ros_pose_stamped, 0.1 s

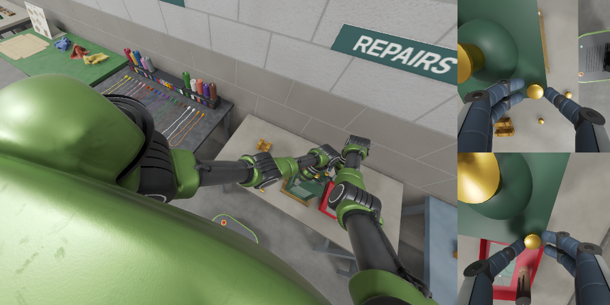R 654 -268 205, 8 3 -100, 94 34 8, 24, tips 0 -21 144, 12 20 145, -12 21 146. L 528 -143 205, 8 -2 -100, -96 25 -8, 28, tips 0 23 145, 12 -22 146, -12 -22 146. Base. Camera 91 33 1018, 40 26 -88, 54 -84 0
right_pose: {position: {x: 0.6539, y: -0.2683, z: 0.2051}, orientation: {x: 0.574, y: 0.817, z: 0.035, w: 0.022}}
right_gripper: {position: 0.0240}
right_thumb: {thumb_x: 0.0000, thumb_y: -0.0207, thumb_z: 0.1443}
right_index: {index_x: 0.0115, index_y: 0.0197, index_z: 0.1454}
right_middle: {middle_x: -0.0115, middle_y: 0.0212, middle_z: 0.1458}
left_pose: {position: {x: 0.5280, y: -0.1427, z: 0.2046}, orientation: {x: -0.610, y: 0.791, z: -0.032, w: 0.027}}
left_gripper: {position: 0.0280}
left_thumb: {thumb_x: 0.0000, thumb_y: 0.0232, thumb_z: 0.1450}
left_index: {index_x: 0.0115, index_y: -0.0219, index_z: 0.1462}
left_middle: {middle_x: -0.0115, middle_y: -0.0220, middle_z: 0.1464}
base: {forward: 0.0000, left: 0.0000, turn_left: 0.000}

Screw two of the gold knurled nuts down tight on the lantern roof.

right_pose: {position: {x: 0.6526, y: -0.2683, z: 0.2026}, orientation: {x: 0.273, y: 0.961, z: 0.035, w: 0.011}}
right_gripper: {position: 0.0220}
right_thumb: {thumb_x: 0.0000, thumb_y: -0.0190, thumb_z: 0.1439}
right_index: {index_x: 0.0115, index_y: 0.0198, index_z: 0.1454}
right_middle: {middle_x: -0.0115, middle_y: 0.0207, middle_z: 0.1457}
left_pose: {position: {x: 0.5262, y: -0.1420, z: 0.2034}, orientation: {x: -0.837, y: 0.546, z: -0.020, w: 0.032}}
left_thumb: {thumb_x: 0.0000, thumb_y: 0.0226, thumb_z: 0.1450}
left_index: {index_x: 0.0115, index_y: -0.0221, index_z: 0.1462}
left_middle: {middle_x: -0.0115, middle_y: -0.0219, middle_z: 0.1463}
base: {forward: 0.0001, left: 0.0000, turn_left: 0.000}
